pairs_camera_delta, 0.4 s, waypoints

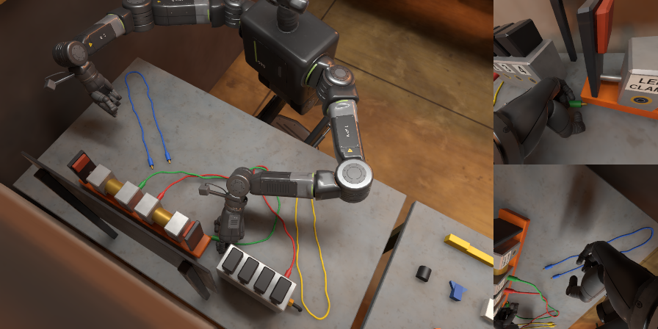R -410 -155 1134, 67 71 19, -33 6 94, 15, tips 18 26 106, 17 68 108, 6 43 74, -10 40 66, -21 39 60. L -93 228 1105, -39 45 80, -12 -89 44, 15, tips 17 -26 106, 17 -68 108, 6 -43 74, -10 -40 66, -21 -39 59. Base. Camera 1943, 2 -44 -90

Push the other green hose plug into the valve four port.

R: position x=+0 y=+0 z=+0 grip=+1 thumb thumb_x=+0 thumb_y=+0 thumb_z=+0 index index_x=+0 index_y=+0 index_z=+0 middle middle_x=+0 middle_y=+0 middle_z=+0 ring ring_x=+0 ring_y=+0 ring_z=+0 little little_x=+0 little_y=+0 little_z=+0 | L: position x=+14 y=-19 z=+10 rotation rx=+0.0 ry=+3.4 rz=+11.5 grip=+1 thumb thumb_x=+0 thumb_y=+0 thumb_z=+0 index index_x=+0 index_y=+0 index_z=+0 middle middle_x=+0 middle_y=+0 middle_z=+0 ring ring_x=+0 ring_y=+0 ring_z=+0 little little_x=+0 little_y=+0 little_z=+0 | base forward=+0 left=+0 turn_left=+0.0
